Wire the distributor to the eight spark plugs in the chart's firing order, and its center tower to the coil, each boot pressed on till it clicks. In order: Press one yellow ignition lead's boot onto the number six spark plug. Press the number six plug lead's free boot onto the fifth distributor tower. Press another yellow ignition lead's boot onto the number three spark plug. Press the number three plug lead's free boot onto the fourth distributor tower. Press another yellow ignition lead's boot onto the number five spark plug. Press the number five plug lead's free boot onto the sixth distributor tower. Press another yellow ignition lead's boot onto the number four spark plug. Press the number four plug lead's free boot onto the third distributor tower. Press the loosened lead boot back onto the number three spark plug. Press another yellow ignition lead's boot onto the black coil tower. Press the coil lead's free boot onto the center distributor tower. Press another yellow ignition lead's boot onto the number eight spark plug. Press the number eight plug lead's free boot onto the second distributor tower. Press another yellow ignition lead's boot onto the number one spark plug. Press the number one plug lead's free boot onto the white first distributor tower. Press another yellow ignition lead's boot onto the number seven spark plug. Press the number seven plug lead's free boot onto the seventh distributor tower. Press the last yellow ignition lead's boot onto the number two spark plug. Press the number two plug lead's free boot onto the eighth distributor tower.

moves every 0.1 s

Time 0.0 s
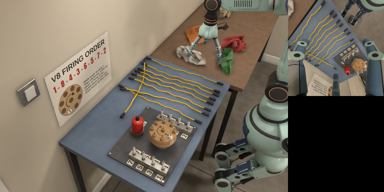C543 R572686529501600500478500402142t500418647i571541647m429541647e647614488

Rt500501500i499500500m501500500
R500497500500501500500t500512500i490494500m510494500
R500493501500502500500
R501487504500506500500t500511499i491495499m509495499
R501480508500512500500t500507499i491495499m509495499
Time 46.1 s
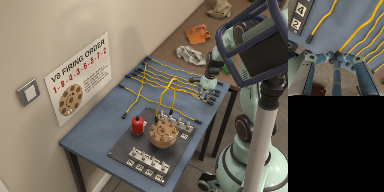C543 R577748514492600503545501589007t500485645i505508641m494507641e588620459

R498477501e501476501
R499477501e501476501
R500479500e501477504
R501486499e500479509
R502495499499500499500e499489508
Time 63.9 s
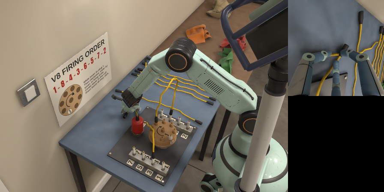C543 R479767512493584554576469557028t500478646i519511647m482511646e530645460

Rm496502502
hold
Rm495502502
hold
Rt500492501i506503500m489505502
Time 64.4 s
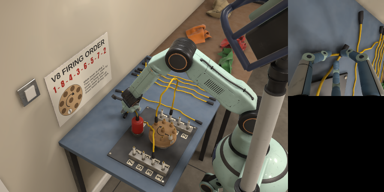C543 R479767512493584554576469557029t500478646i519511647m481512646e530645460

R501500500t500486500i509505500m484508502
R501497498t500486500m483508502
R502492497501498500500t500492500m485507501
R504488496502496499500t500499500m489504500
R505485497504493498500t500503500
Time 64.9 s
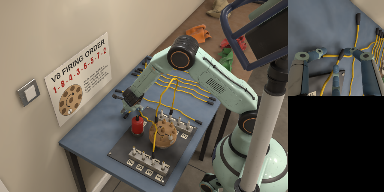C543 R480763511492583556573467560056t500464647i528516647m465520647e532641459

R506485499505491498500m497501500
R506488501505492498500m501499500
R504492501503494498500t500501500m506497500
R501496500502497499500m508496500
R501499500
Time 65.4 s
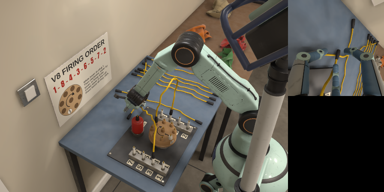C543 R482758511488579560565461565052t500467647i528516647m469517647e535636457

hold
Rm502499500
hold
hold
hold
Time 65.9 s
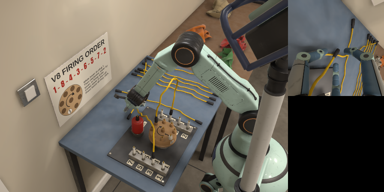C543 R482758511488579560565461565049t500467647i528516647m471516647e535636457

hold
hold
hold
R503501501499505501500t500510500i495498500m506498500
R506502503499512503500
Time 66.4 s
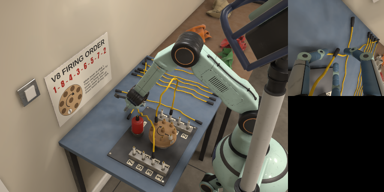C543 R483758512490580560569462562044t500472647i526515647m474515647e535637457

R509505505499517505500t500505500i496497500m506497500
R510508506499520505500t500503500i496497500m505497500
R506510508499515503500i496497500
R502513509500508502500t500504499i496498499m504497498
R499515509t500510497i490494496m511493495
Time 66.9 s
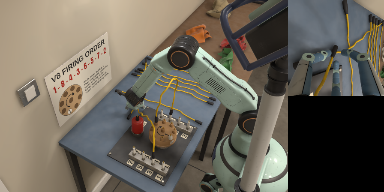C543 R486763515500580560585468543031t500477647i521512647m480512647e532642460

R497514508t500501500i499499500m501499500
R497511506500500500500t500498501m498501501
R498507503
R498503501
Rt500497501
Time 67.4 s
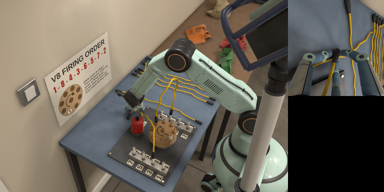C543 R485768518500580560585468542027t500480646i519511646m481511646e530646462

Rt500496501
hold
Rt500495501
Rt500495502
Rt500494502
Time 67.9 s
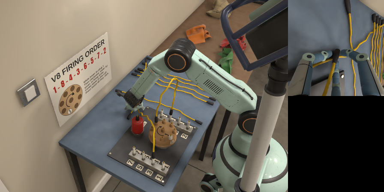C543 R485768518500580560585468542027t500480645i519511646m481511646e530646462

Rm499501501
hold
Rt500493503
hold
R500502500
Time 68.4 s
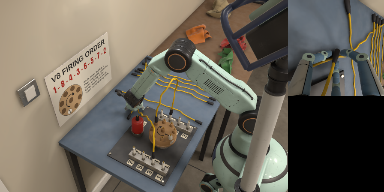C543 R485768518500580560585468542028t500479646i519511646m480512647e530646462

Rt500498502i497499500m503498500
R500501501498501499500t500503501i496498500m505497500
R499500501495501498500t500504501i496498500
R499500501496501498500t500505500i496498500m505497499
R500500501t500505500i496498500m505497500
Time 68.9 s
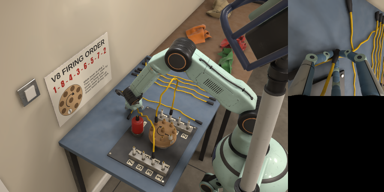C543 R485768518502583556585469542018t500484647i515509647m486509647e530646462

Rt500505500i496498500m505497500
Rt500505500i498499500
Rt500504498i496497498m505497497
Rt500514493i483490490m518489489
Rt500523486i472483480m528483479
